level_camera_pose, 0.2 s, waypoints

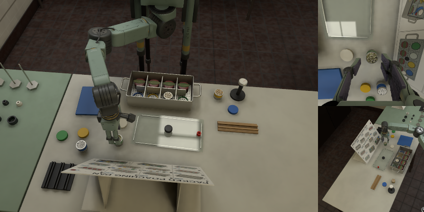R -166 860 468, 0 100 0, -10 0 -99, 54. Base. Camera 933, 0 82 57, 100 0 0
R459715367500600500490500401054 B500500500

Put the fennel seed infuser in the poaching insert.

R459719366
